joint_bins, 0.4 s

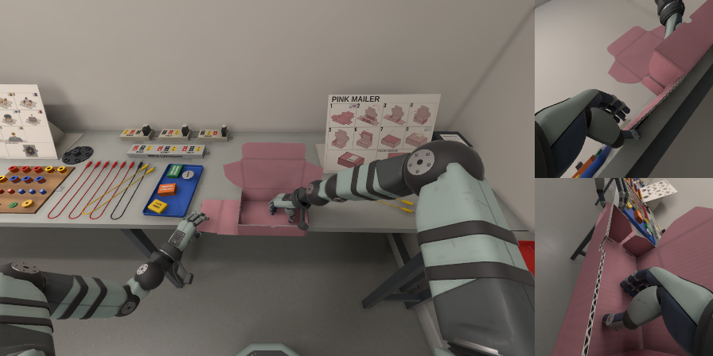R joints 110 10 23 88 -8 -5 -62, 542 -48 815, 1 0 -100, 52 85 0, 52, tips 12 7 104, 18 72 105, 4 71 105, -10 73 102. L joints 67 53 39 98 -72 11 -111, 505 208 819, 70 -36 -61, -55 27 -79, 31, tips 13 -18 105, 18 -61 105, 4 -61 105, -10 -61 103. Torso joints 714. Base. Head 0 47. Camera 130 2 1447, 68 0 -73, 0 -100 0

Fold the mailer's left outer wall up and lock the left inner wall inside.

128 128 128 128 128 128 128 169 128 128 128 128 128 128 128 128 128 128 128 128 179 147 116 157 171 111 137 127 128 133 128 128 124 128 128 123 128 128 124 128 128 128 128 128 128 128
